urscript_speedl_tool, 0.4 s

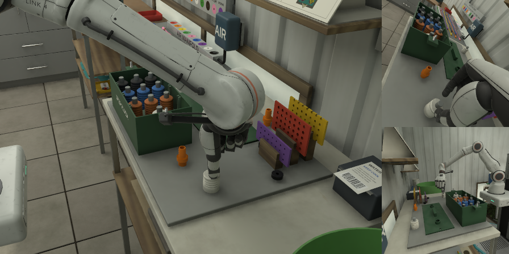R 53 524 695, 0 100 7, 4 -7 100, 17, tips 21 40 176, 22 95 178, 9 62 105, -14 57 94, -31 55 85. Base. Camera 612, 0 52 85, 100 0 0

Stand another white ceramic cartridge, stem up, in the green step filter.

speedl(in_tool([-0.002, -0.001, 0.013, 0.00, 0.00, 0.00]), a=5)
rq_move(238)
set_thumb([0.000, 0.010, 0.000])
set_index([0.001, -0.012, 0.000])
set_middle([0.000, 0.000, 0.000])
set_ring([0.000, 0.000, 0.000])
set_little([0.000, 0.000, 0.000])
set_base([0.000, 0.000, 0.000])
